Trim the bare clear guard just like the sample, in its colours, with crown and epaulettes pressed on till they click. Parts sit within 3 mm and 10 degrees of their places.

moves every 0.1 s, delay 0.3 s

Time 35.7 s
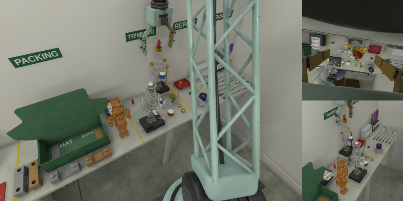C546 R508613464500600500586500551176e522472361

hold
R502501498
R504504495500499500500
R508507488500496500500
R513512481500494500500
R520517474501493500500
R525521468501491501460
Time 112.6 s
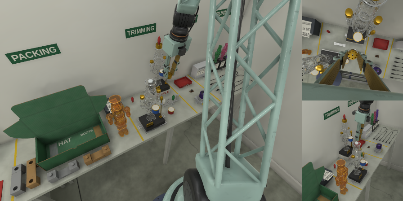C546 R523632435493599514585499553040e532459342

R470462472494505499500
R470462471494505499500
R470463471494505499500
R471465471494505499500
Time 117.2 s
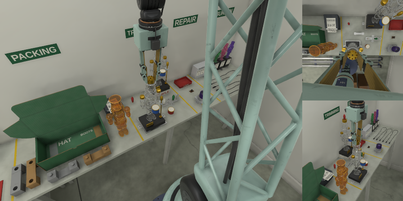C546 R497613397500600500593500537040e521448314

hold
hold
R500501500
R500502500499500500514
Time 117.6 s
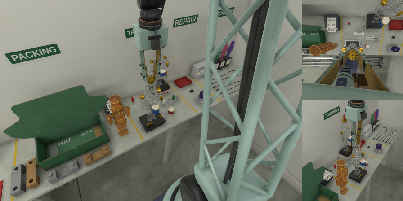C546 R497612396500600500593500538040e521447313

hold
R500501500
hold
hold
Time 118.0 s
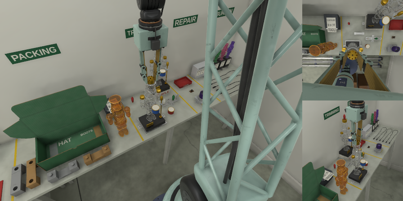C546 R497613397500600500593500538040e521448314

hold
hold
hold
R500495500
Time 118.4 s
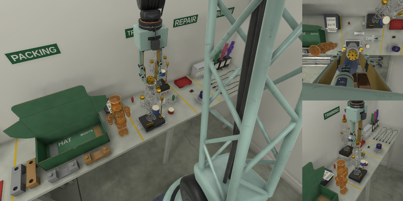C546 R497613397500600499593500538055e521448315

R500488500
R499478502501501500500
R497473506501503500500
R490481516501508500500
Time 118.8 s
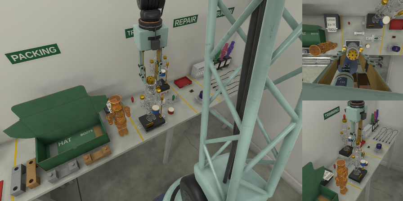C546 R497613396500600499593500538055e521448314

R483496527501514500484
R478513533501518500500
R478522531502519501500
R478530528504519501500
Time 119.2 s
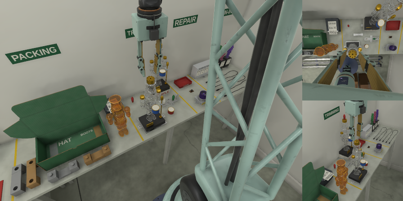C546 R495603400500600501595500532055e522446310

R479534524505519501500
R480538521505519501500
R481542519505519501500
R482545518506518500500
